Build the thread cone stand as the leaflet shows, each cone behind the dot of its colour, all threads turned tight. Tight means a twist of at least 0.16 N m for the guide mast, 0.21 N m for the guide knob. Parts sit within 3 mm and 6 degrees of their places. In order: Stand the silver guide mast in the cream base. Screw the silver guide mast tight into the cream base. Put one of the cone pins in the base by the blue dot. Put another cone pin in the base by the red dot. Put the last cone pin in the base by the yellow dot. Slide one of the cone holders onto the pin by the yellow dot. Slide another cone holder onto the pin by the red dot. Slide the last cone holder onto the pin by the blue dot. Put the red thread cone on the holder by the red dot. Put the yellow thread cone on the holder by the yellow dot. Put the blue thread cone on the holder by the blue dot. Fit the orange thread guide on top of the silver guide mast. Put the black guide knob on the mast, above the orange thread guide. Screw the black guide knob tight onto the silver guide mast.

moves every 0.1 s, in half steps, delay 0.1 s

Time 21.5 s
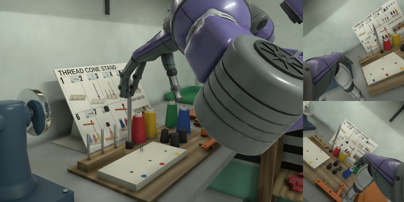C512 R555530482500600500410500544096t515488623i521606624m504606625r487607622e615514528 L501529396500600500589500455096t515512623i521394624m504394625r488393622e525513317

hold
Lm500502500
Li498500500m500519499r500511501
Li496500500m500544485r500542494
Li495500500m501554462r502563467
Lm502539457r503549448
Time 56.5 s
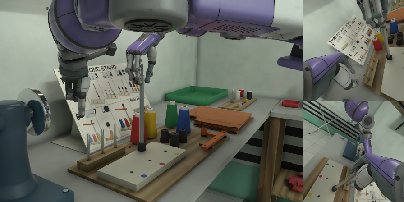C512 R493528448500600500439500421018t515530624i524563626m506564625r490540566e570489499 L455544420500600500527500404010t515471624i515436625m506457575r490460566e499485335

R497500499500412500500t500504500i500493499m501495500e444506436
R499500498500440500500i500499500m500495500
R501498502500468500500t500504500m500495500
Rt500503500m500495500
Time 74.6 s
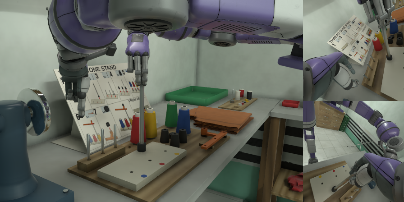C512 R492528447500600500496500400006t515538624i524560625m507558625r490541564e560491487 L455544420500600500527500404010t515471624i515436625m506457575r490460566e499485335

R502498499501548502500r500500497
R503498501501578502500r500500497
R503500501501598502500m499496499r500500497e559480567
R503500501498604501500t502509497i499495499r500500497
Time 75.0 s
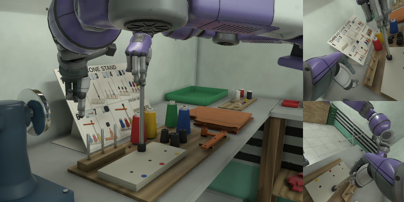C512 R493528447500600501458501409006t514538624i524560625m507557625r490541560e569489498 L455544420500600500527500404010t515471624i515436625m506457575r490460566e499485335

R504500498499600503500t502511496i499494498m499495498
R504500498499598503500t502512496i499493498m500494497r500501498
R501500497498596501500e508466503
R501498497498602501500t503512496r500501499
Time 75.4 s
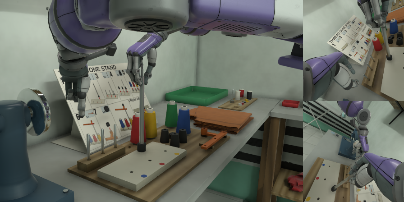C512 R493528447500600501409500458004t514539624i524559625m506557625r490541557e575481502 L455544420500600500527500404010t515471624i515436625m506457575r490460566e499485335

R501498497500606500500i498493498r500501499
R500498496501612502500
R498498496501612502500
R498498496501614502500
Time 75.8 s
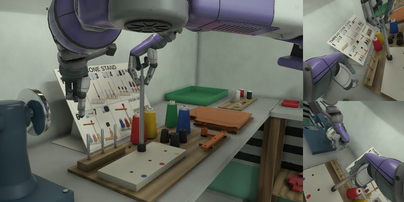C512 R494529447500600500404500530004t514539624i524559625m506557625r490542556e567476494 L455544420500600500527500404010t515471624i515436625m506457575r490460566e499485335

R498498496501614502500e439482412
R498498496500614500500t504513496r499501499
R498498496500612500500e449500405
R498498496500596500500
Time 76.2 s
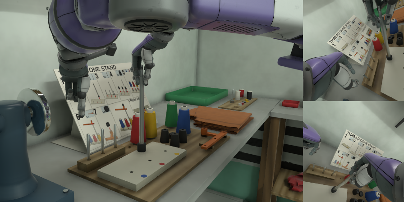C512 R493529446500600500454500589004t514538624i524559625m506556625r490543556e556475476 L455544420500600500527500404010t515471624i515436625m506457575r490460566e499485335

R498498496502574499500t505512496m500495498
R499498498500548500500t502506498i499497499m500497499
R499498498500526500500t500499500i500500499m500500499
R500498500499498498500i500501500m500501500
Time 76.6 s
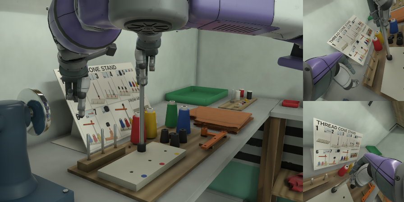C512 R493529446499600501498499600005t513538624i524559626m506557625r489543555e552477467 L455544420500600500527500404010t515471624i515436625m506457575r490460566e499485335

R500498500499472498500t500499500i500502500m500502500
R501500502499440498500t500498500i500502500m500502500e522480549
R503500501499412498500t500497500i500503500m500503500
R504500503499394498500t501495500m500505500r501498504
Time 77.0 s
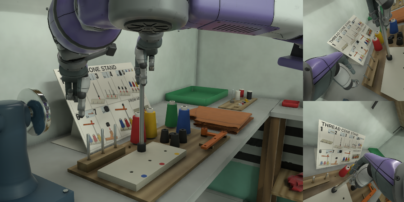C512 R493528446500600501471499596010t513535624i524562625m506560625r489543555e556474476 L455544420500600500527500404010t515471624i515436625m506457575r490460566e499485335

R502500504499388498500i499501500r501497506e554494592
R502502504499388498500t501497500m500502500r500498507
R502500504499386498500r500499506e560510582
R502502504499390498500t501499500r500500504
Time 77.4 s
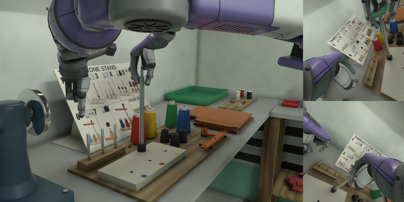C512 R494528446500600501412500547018t514531624i524563625m506564625r490540562e567475493 L455544420500600500527500404010t515471624i515436625m506457575r490460566e499485335

R500500504499392498500
R497502504497394499500r500500501
R495500504497400499500r500500501
R495500504497404499500
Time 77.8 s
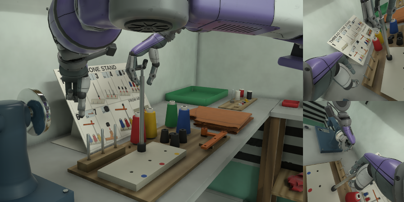C512 R494528447500600501404500474018t515530624i524563625m506564625r490540565e575481502 L455544420500600500527500404010t515471624i515436625m506457575r490460566e499485335

R496500502499406498500
R496502502499402498500
R496502500499396498500e454530456
R496502500500392500500t500501500i500498500m500499500
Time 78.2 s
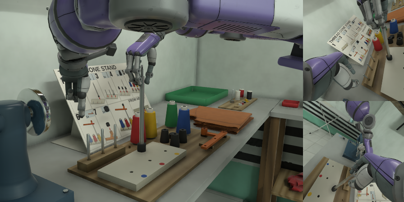C512 R493528448500600500441501419018t515530624i524563625m506564625r490540566e569490498 L455544420500600500527500404010t515471624i515436625m506457575r490460566e499485335

R496498497500406500500t500504500i500495500m500496500
R498498496500430500500i500495500m500496500
R500500500500458500500t500504500i500494500m500496500
R501502502502480499500t500504500i500500499m500496500
